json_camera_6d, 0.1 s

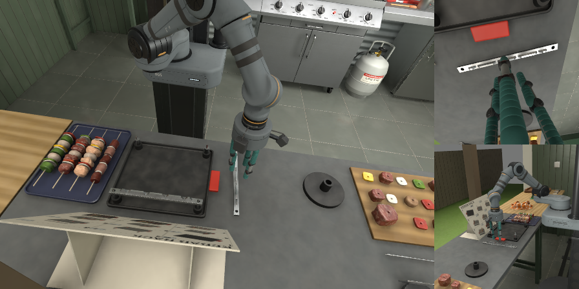R 76 75 792, -9 67 73, -47 -68 57, 42. Base. Camera 1499, 9 -67 -73
{"arm": {"position": [0.076, 0.075, 0.792], "rotation": [-0.879, 0.292, -0.376, -0.468, -0.679, 0.566], "gripper": 0.042}, "base": [0.000, 0.000, 0.000]}

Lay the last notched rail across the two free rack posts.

{"arm": {"position": [0.075, 0.077, 0.796], "rotation": [-0.879, 0.294, -0.376, -0.469, -0.677, 0.567], "gripper": 0.042}, "base": [0.000, 0.000, 0.000]}
